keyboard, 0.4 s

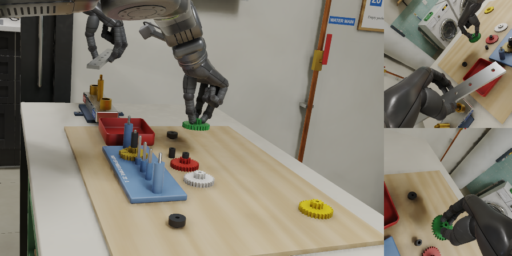R 37 256 980, -1 100 0, 64 1 77, 8, tips 14 33 124, 25 55 126, 6 58 125, -10 43 56, -22 42 51. L -196 173 1156, 0 100 0, -100 0 -1, 23, tips 15 -28 124, 24 -65 126, 6 -66 125, -10 -43 56, -22 -42 51. Base. Camera 355, 3 28 96, 99 -10 0

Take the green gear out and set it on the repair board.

R> d4 f51 w4 x8 thumb 0 -3 1 middle 0 1 1 L> x15
